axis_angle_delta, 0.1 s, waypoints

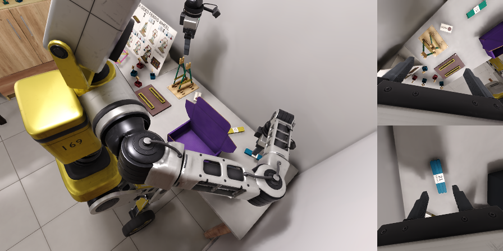R 529 -289 70, -1 0 -100, -89 -46 1, 53. L 456 180 302, 0 0 -100, -71 -71 0, 110. Base. Camera 3 -394 783, 38 40 -83, 83 -55 11

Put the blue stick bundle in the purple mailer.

right position: 0.0 0.1 -0.8; rotation: -0.09 -0.91 0.40 0.5
left position: -0.1 0.0 0.0; rotation: -0.14 -0.57 0.81 0.4
base: 0.0 0.0 0.0
